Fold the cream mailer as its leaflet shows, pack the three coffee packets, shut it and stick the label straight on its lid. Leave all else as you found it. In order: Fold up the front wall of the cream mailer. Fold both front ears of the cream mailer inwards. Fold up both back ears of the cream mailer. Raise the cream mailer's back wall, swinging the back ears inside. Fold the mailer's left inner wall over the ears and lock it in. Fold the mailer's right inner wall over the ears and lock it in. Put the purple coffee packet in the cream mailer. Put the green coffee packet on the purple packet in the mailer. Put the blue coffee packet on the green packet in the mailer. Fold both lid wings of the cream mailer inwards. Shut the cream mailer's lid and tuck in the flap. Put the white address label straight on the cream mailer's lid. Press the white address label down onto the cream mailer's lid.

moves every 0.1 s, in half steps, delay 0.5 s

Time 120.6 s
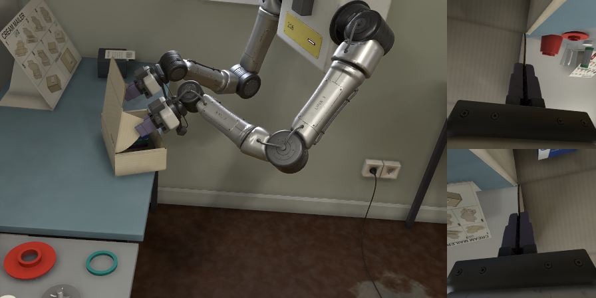C535 R436706608417549474530499405002e533713666 L454705558419548466539501408003e556690525

R507516501494498521500 L507518501492502519500
R504512501496496515500 L504514501494502513500
R502506501499498507500 L502508501498502506500
hold
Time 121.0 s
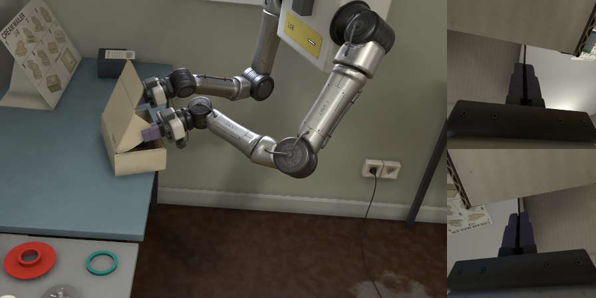C535 R439711609408526471530498405002e546715668 L457710559411525463539503408003e563696528

hold
L500502500500500500518
hold
hold
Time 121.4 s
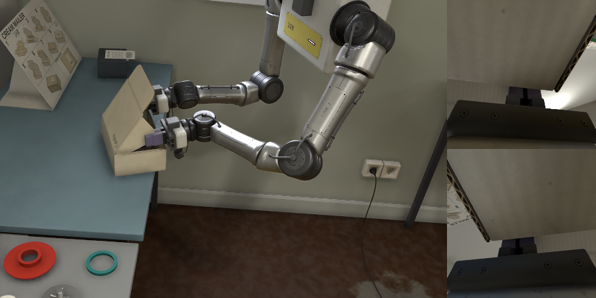C535 R441714609406511468532498405002e554715665 L459713560408510463537503407003e567699530

hold
hold
hold
R500500500
